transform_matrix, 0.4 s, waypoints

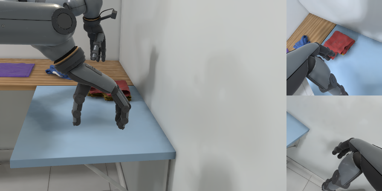R 518 -319 203, 0 0 -100, 100 0 0, 78, tips 17 0 124, 28 94 125, 6 94 125, -17 94 121. L 557 226 224, -6 -23 -97, -29 -93 24, 96, tips 17 11 122, 29 -105 124, 6 -105 125, -18 -106 121. Base. Camera 463 -949 478, 23 92 -32, 97 -22 7
right matrix: 0.001 1.000 -0.002 0.518 1.000 -0.001 -0.003 -0.319 -0.003 -0.002 -1.000 0.203; gripper: 0.078; thumb: 0.017 0.000 0.124; index: 0.028 0.094 0.125; middle: 0.006 0.094 0.125; ring: -0.017 0.094 0.121
left matrix: 0.955 -0.288 -0.065 0.557 -0.295 -0.927 -0.232 0.226 0.007 0.241 -0.970 0.224; gripper: 0.096; thumb: 0.017 0.011 0.122; index: 0.029 -0.105 0.124; middle: 0.006 -0.105 0.125; ring: -0.018 -0.106 0.121
base: 0.000 0.000 0.000

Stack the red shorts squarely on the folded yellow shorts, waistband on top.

right gripper: 0.077
left matrix: 0.950 -0.305 -0.066 0.550 -0.311 -0.922 -0.231 0.209 0.009 0.240 -0.971 0.225; thumb: 0.017 0.013 0.122; index: 0.029 -0.106 0.123; middle: 0.006 -0.107 0.125; ring: -0.018 -0.107 0.121
